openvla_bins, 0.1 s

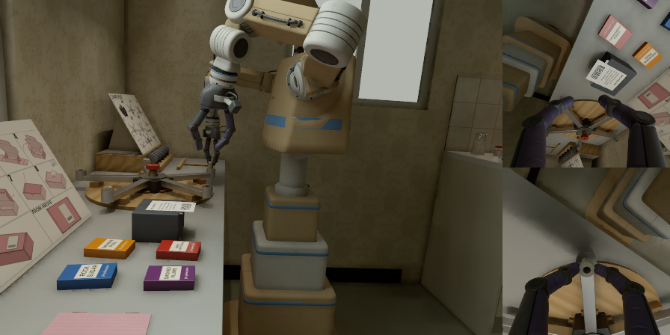R -165 -24 1386, -5 98 18, 56 17 -81, 18, tips 0 -17 145, 0 18 146. L -100 -55 808, -24 87 43, -82 6 -58, 35, tips 0 26 146, 0 -25 146. Base. Camera 1125, 6 -98 -19

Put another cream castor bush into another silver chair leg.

128 134 130 128 128 128 5 128 128 128 128 128 128 128 128 128 128 128 128 71 128 128 128 128 128 128 128 128 128
